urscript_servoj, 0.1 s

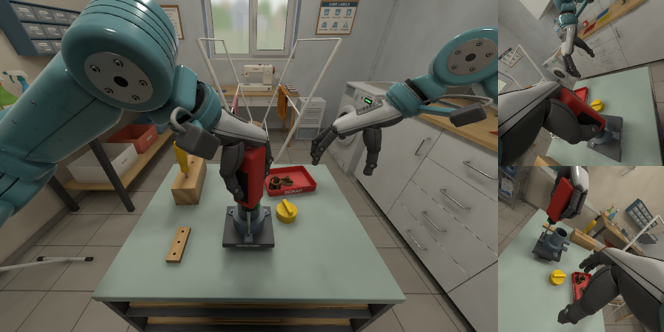R joints 115 55 -79 99 112 -75 -17, 515 -200 1066, 0 0 -100, 43 90 0, 89, tips 15 -5 124, 23 99 126, 7 99 125. L joints 105 24 -58 118 79 -92 47, 432 4 1084, 1 -3 -100, -70 71 -3, 36, tips 24 -21 124, 22 -76 125, 5 -70 126. Torso joints 213. Base. Head 0 35. Camera 197 0 1283, 82 0 -57, 0 -100 0
servoj([2.0071, 0.9572, -1.3708, 1.7261, 1.9624, -1.3089, -0.3031]) # right
rq_move(19) # right
set_thumb([0.015, -0.005, 0.124]) # right
set_index([0.023, 0.099, 0.126]) # right
set_middle([0.007, 0.099, 0.125]) # right
servoj([1.8312, 0.4106, -1.0142, 2.0573, 1.3803, -1.5997, 0.8196]) # left
rq_move(159) # left
set_thumb([0.024, -0.021, 0.124]) # left
set_index([0.022, -0.076, 0.125]) # left
set_middle([0.005, -0.070, 0.126]) # left
set_torso([0.213])
set_base([0.000, 0.000, 0.0000])
set_head([-0.0009, 0.6120])

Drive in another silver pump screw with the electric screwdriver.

rq_move(20) # right
set_thumb([0.016, -0.004, 0.124]) # right
set_index([0.023, 0.098, 0.125]) # right
servoj([1.8225, 0.4132, -1.0192, 2.0646, 1.3730, -1.5949, 0.8212]) # left
rq_move(198) # left
set_thumb([0.023, -0.046, 0.117]) # left
set_index([0.022, -0.074, 0.125]) # left
set_middle([0.006, -0.054, 0.120]) # left
set_base([0.000, 0.000, 0.0001])
